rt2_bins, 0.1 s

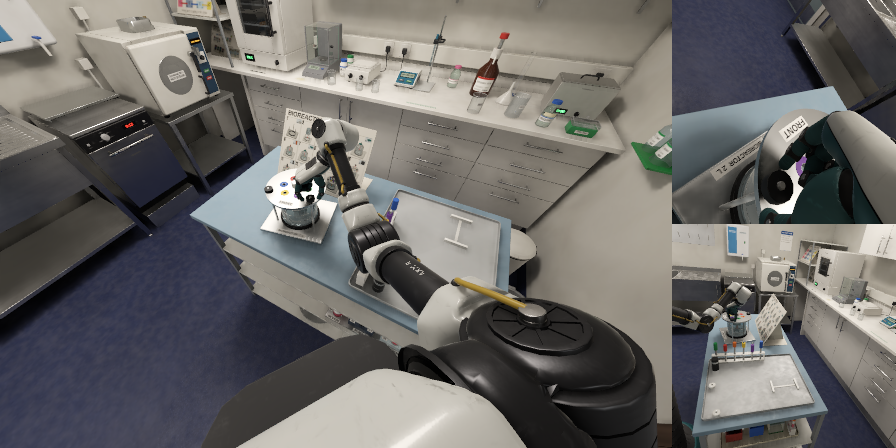R 586 -188 181, 0 0 -100, 29 96 0, 24, tips 14 20 124, 16 74 125, 6 44 74, -10 40 66, -21 39 59. Base. Head -25 50. Camera 63 -36 688, 58 -27 -77, -42 -91 0

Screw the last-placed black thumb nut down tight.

0 127 128 128 128 128 130 193 128 128 128 128 128 128 128 128 128 128 128 128 128 128 128 128 128 128 128 128
